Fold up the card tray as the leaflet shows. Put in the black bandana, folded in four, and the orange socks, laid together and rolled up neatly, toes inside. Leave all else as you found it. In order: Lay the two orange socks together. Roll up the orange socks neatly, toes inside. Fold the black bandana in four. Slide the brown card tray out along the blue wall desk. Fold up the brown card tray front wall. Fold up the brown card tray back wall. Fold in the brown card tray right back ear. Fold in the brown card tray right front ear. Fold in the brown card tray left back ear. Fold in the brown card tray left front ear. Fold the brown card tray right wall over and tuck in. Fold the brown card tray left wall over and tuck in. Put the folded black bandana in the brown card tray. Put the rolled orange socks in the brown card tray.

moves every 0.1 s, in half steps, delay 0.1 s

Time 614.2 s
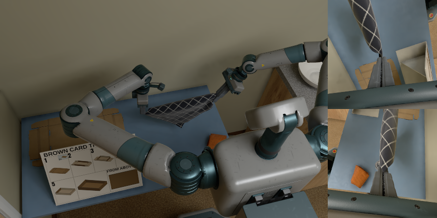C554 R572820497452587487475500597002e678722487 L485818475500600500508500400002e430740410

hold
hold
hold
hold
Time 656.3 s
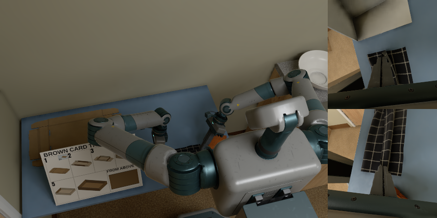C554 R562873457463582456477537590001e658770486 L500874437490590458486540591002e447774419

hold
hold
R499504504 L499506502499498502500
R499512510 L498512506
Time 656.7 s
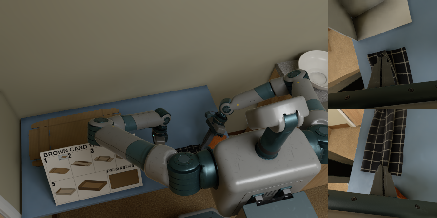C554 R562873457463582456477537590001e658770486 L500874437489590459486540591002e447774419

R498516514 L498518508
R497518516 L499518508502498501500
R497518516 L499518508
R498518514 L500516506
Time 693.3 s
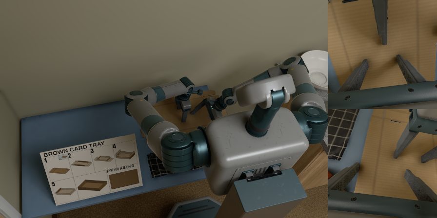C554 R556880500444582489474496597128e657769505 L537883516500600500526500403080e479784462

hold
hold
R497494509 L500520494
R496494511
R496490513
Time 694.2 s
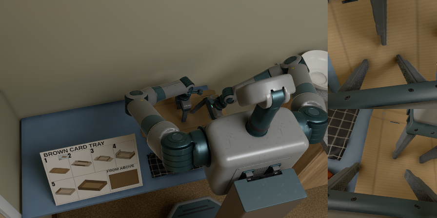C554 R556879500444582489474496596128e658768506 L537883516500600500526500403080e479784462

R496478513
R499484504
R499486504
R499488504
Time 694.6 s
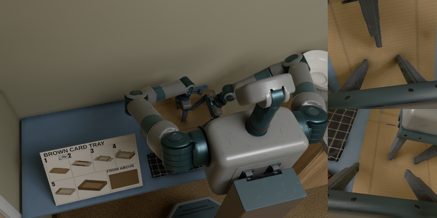C554 R555875503443582490475494597128e658766506 L537883516500600500526500403080e479784462

R499488504
hold
hold
R499498497
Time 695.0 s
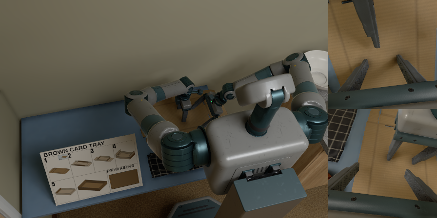C554 R555873504443582490475494597128e659764507 L537883516500600500526500403080e479784462

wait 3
R509496499 L499514491
R516492501503500499500 L501508492
R530488504506500496500 L501500492
R539484502506500494500 L502492494502500501500
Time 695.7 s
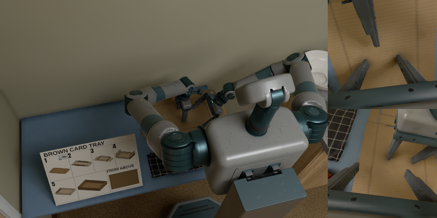C554 R556873504444582490475494597128e660764507 L537883516500600500526500403080e479784462

R549484504509500492500 L511488497
R554482503509502492500e540482492 L522488505502498501500
R558486502509502492500 L531492508
R560490503509502492500 L533496509
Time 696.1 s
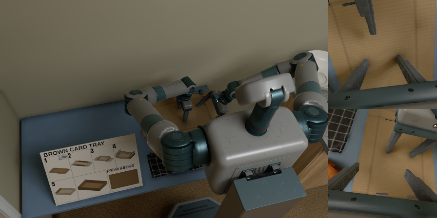C554 R565870506447585495475490596128e669761505 L540881516500600500526500403081e480784463

R560494503509500492500 L534498507
R559496505507500492500 L534498505
R560500503 L534498507
R558502502e533482490 L534498507
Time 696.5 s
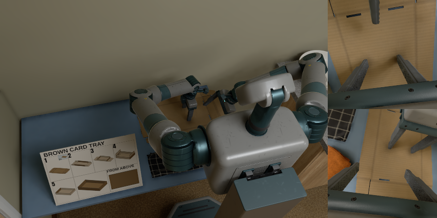C554 R576869507451587500475486596128e678759502 L546881517500600500526500404081e486785465

R558504502e533480490 L534498507
R556506502502500501500e531482489 L534498507
R558510502e535494482 L534498507
R555514499e539504477 L532498504
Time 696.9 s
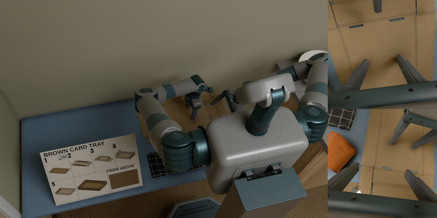C554 R585870508451587500475486596128e683757500 L551881519500600500526500404081e490785466

R552516500e535506478 L530502504
R547516499e530508480 L524506504
R536512499e525508483 L518508504
R528510497e520508485 L508510501
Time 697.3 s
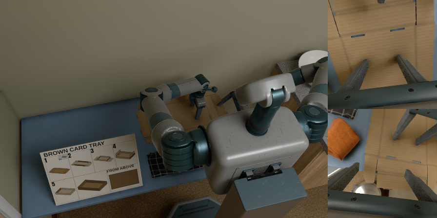C554 R594872509451587500475486596128e690757496 L557882520500600500526500404081e496785468

R515506499e509506492 L504506499
R507502498e503502497 L501504498
hold
hold
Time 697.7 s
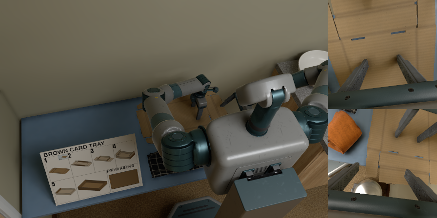C554 R598874509451587500475486596128e693759493 L558883521500600500526500404081e498786468

hold
hold
hold
hold
R497498497
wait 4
L501506498
L501508498
hold
R499498497
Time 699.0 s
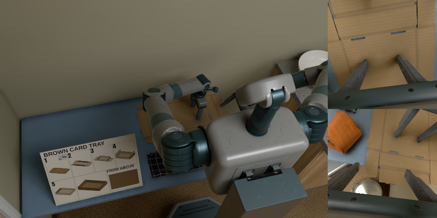C554 R598874508451587500475486596128e693759493 L558883521500600500526500404081e498786468

L501510498
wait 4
L504510499
L510510501
L522508503
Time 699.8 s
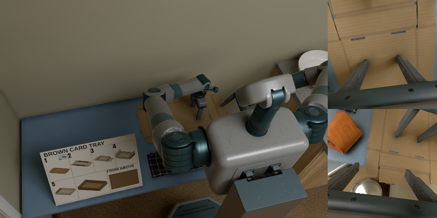C554 R598874508451587500475486596128e693759493 L558883521500600500526500403081e499786468

L534510505
L542510506
L548510507
L548510507
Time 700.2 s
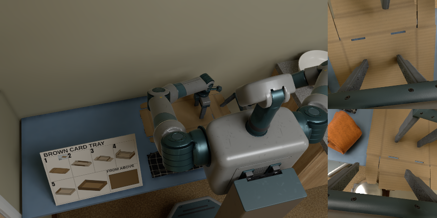C554 R598874508451587500475486596128e693759493 L564883523500600500526500403081e503786469

L548510507
L548510507
L548510507503502499500
L548510507
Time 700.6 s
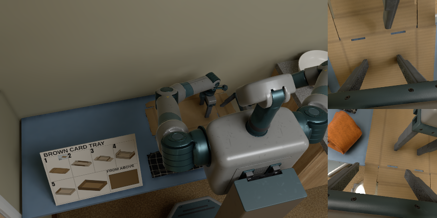C554 R598874508451587500475486596128e693759493 L572883525500600500526500403081e512786470

L548510507
L544510506
L537510504
L525510502
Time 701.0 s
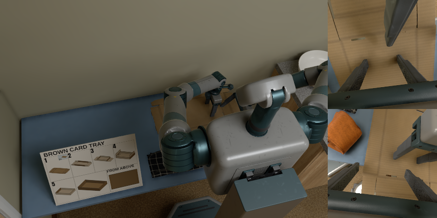C554 R598874508451587500475486596128e693759493 L579883527500600500525500403081e521786470

hold
hold
hold
hold
L503516497
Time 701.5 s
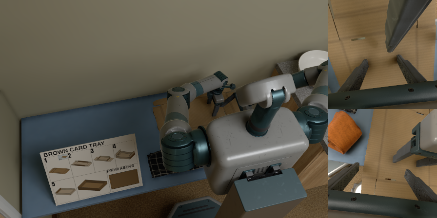C554 R598874508451587500475486596128e693759493 L581883527500600500525500403081e525786470

L503520497
L503522497
L503524497
hold
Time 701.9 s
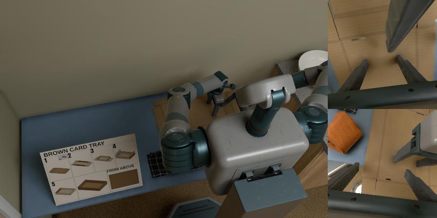C554 R598874508451587500475486596128e693759494 L581883527500600500525500403081e526786470

hold
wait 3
R500502500
R500506500
R500514500
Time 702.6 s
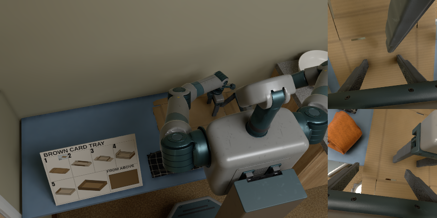C554 R598874508451587500475486596128e693759494 L581883527500600500525500403081e526786470

R500518500
R500522500
R499522502
R499522502
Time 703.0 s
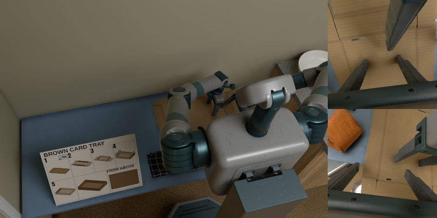C554 R598878508451587500475486596128e691761494 L581883527500600500525500403081e526786470

R499522502
R500518500
R500514500
hold
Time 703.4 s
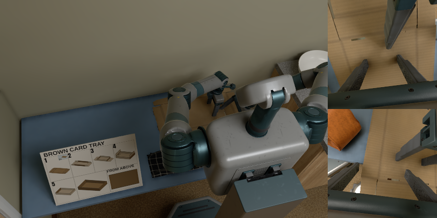C554 R598881509451587500475486596128e690763494 L581883527500600500525500403081e526786470

hold
L501526496
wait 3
R499500502
hold
R499500502
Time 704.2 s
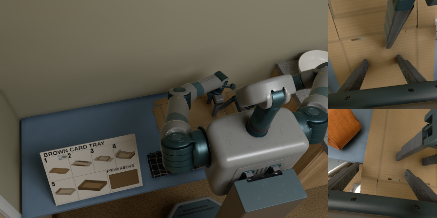C554 R598882509451587500475486596128e690764494 L581883527500600500525500403081e526786470

R499500502
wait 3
R499500504
R497500508
R496500511
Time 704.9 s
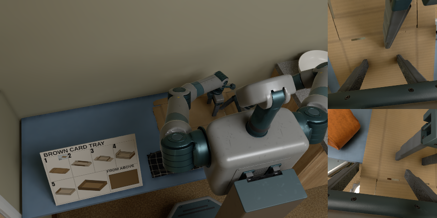C554 R598882509451587500475486596128e690763494 L581883527500600500525500403081e526786470

R496500513
R496500513
R494500511
Re495502503
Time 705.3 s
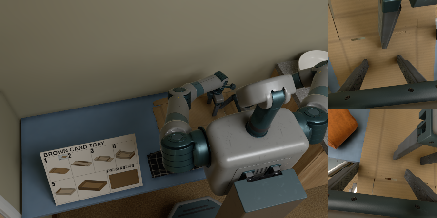C554 R598882511451587500475486596128e688763495 L581883527500600500525500403081e526786470

R496498511
hold
R497498509
hold
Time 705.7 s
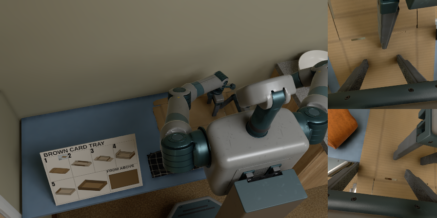C554 R598882511452588499474487596128e688763496 L581883527500600500525500403081e526786470

hold
R496496511
R496496513
R496492513
R495488515
R495484515
R495480515
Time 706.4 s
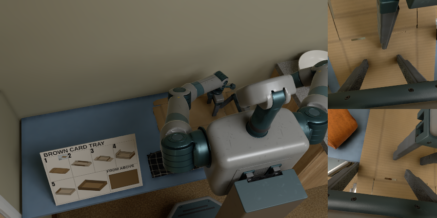C554 R598881511452588499474487596128e688762496 L581883527500600500525500403081e526786470

R494478517
R492478516
R493482515
hold
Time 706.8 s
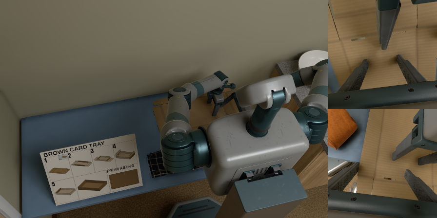C554 R598879512452588499474487596128e689761496 L581883528500600500526500403081e526786470

hold
hold
R491484514
R491480516
R492476518
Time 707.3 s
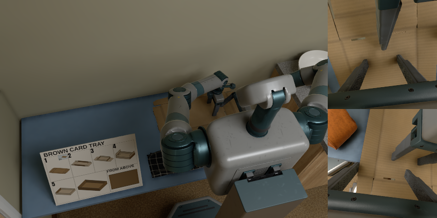C554 R598879512452588499474487596128e689761496 L581883528500600500526500403081e526786470

R491474520
R491476520
R491476522
R491478522
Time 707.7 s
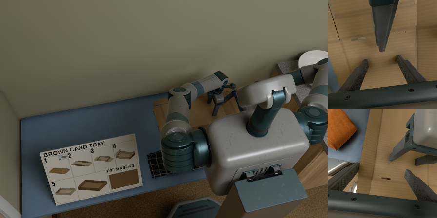C554 R598876513452588499474487596128e689759496 L581883528500600500526500403081e526786470

R491480522
hold
hold
hold
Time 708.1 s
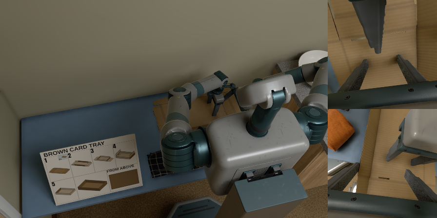C554 R597873515452588499474487596128e689757496 L581883528500600500526500403081e526786470

hold
R493492515501502503500
R492490518501502504500
R492488523499502508500
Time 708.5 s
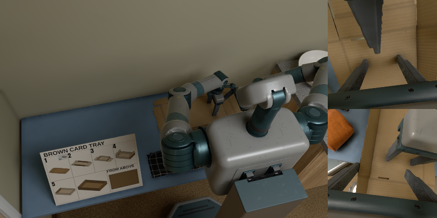C554 R597873516452588498474488596128e689757497 L581883528500600500526500403081e526786470

R492486529499502510500
R491488533499502510500
R491488535501502509500
R491494535502502507500
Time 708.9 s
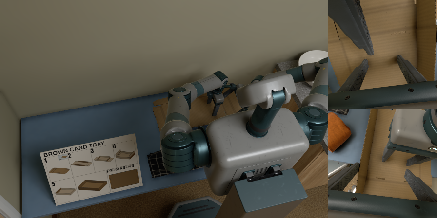C554 R596871519448585495474489596128e690758496 L581883528500600500526500403081e526786470

R491496535503502505500e494512500
R491500535501500504500e489514503
R491500533
R492502531501502503500
